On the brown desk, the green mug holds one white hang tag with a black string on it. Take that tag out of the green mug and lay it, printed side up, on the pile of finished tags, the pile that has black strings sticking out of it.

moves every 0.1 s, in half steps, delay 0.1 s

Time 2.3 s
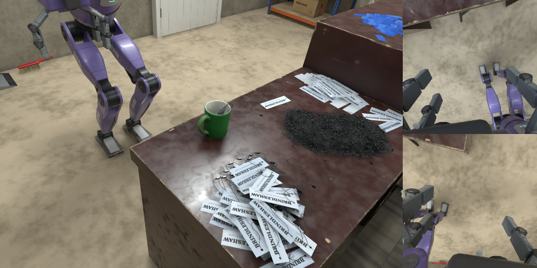C540 R429580418500600500424500435128e351532447 L523559516500600500424500435128e543519595

hold
R500506500e501512496 L500506500e507520495
R501520498e503538490 L501520498e516552482
R501538498502500501500e505562487 L502538497502500501500e525584471
R502552497e504574485 L502550497e528602468
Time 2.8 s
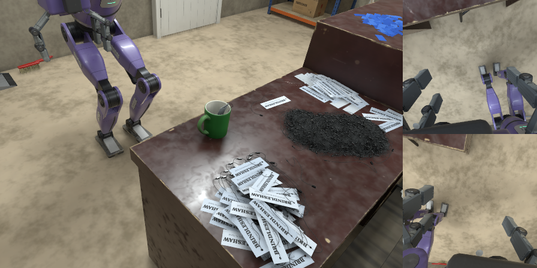C540 R429583418500600500424500435128e351536446 L523562516500600500424500435128e544525594

R501558498e503578487 L502558497e528606468
R500554500e501574488 L500554500e522596472
R500546500e501568488 L499546502e516574480
R500538500e503562490 L500540500e510554487
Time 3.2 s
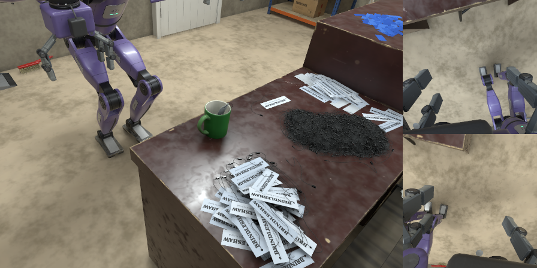C540 R429596418499600500424500435128e352552443 L524574516500600500424500435128e550547587

R499540502e503560490 L500540500e508544493
R499540502e503564490 L499540502e508542496
R499532502e504564488 L498532503500500500500e508542493
R499516502500500500500e506550489 L498516503e505528494
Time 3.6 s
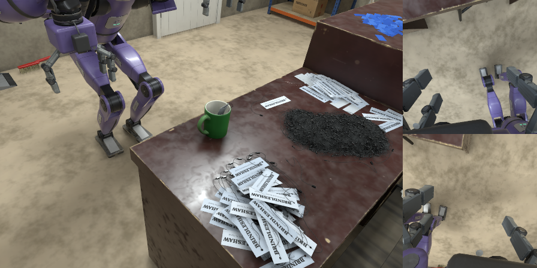C540 R429604418500600500424500435128e352566441 L524583516500600500424500435128e552558586

R499502502e505526494 L499502502
Re501506498
hold
hold
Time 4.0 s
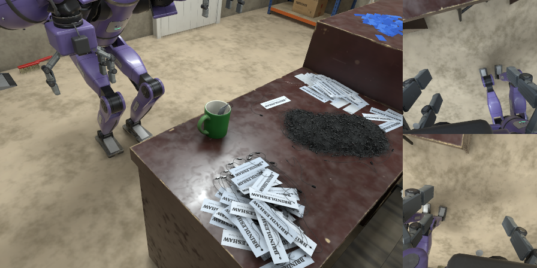C540 R429605419500600500424500435128e353572440 L523584516500600500424500435128e553561585

hold
R507502501500504500460
R516500502500508500460
R532498502500516500460
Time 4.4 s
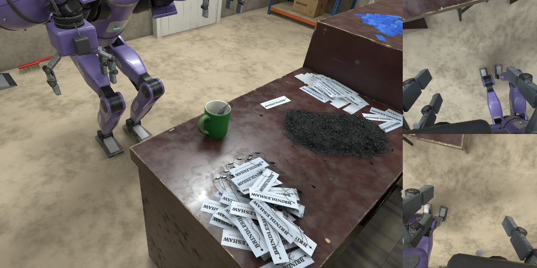C540 R430605419500600500423500437128e353573439 L523584516500600500424500435128e553561585

R544496502500526500500e546512477
R556496503502532501500e553502478
R563494504502536501460e556492480
R566492503502536501460e559486483
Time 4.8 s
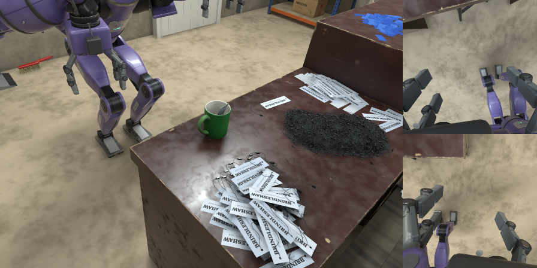C540 R440604419499600501411500454094e363575435 L523584516500600500424500435128e553561585

R565492505500536500460e560484486
R565494505500538500460e557482489
R566494503500538500460e553472494
R566494503500536500475e554472496
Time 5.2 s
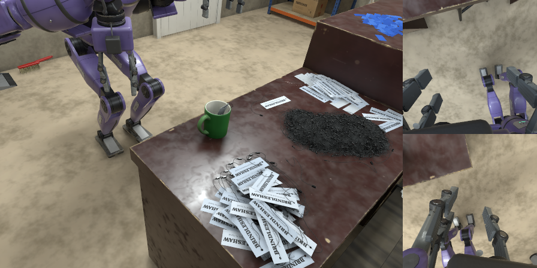C540 R455602420498600502402499481046e376572432 L524584516500600500424500435128e553562585

R565492505501536498500e554478496
R565496505501536498500e555480498
R566494503500538500500e558488500
R566490506500538500500e563492501
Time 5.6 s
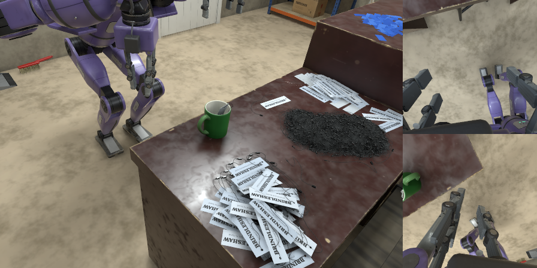C540 R469601421499600503400498509031e389566431 L524584516500600500424500435128e553562585

R563494507500536500500e558482504
R566496503500536500500e557476509
R566492503500538500500e561482510
R565492505500538500500e560488511
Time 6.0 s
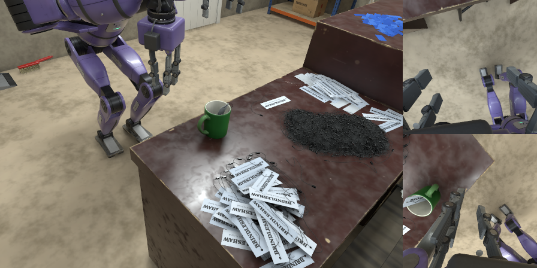C540 R484599422499600504407497537031e403562432 L523584516500600500424500435128e553561585

R565496505500536500500
R566494503501536498500
R566494503500538500500
R566496503500536500500
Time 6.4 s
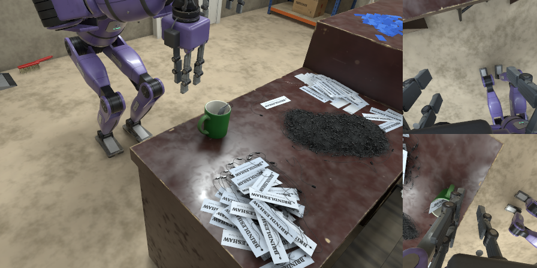C540 R498598423500600506422496562031e417560436 L523584516500600500424500435128e553561585

R569500503500536500500
R571508497500534500500
R575516495500532500500
R571522494498528499500
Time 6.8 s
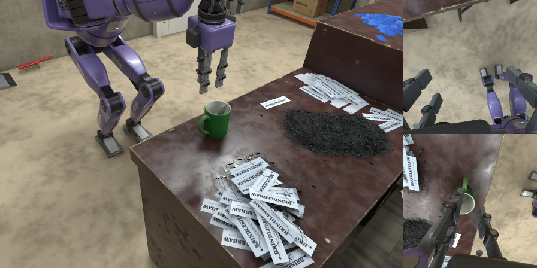C540 R513599423500600507441495581031e434560442 L523584516500600500424500435128e553561585

R562522493498522499500
R545516492498516499500
R529510495498510499500
R512504497
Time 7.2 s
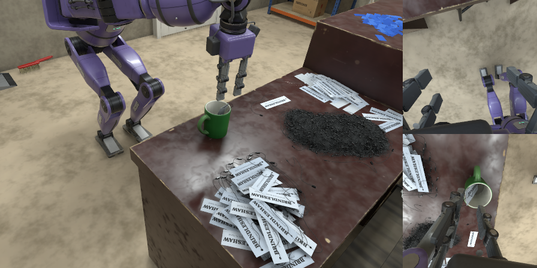C540 R525603422501600507455495589031e450562452 L524584516500600500424500435128e553561585

hold
hold
R500500500
R500502500
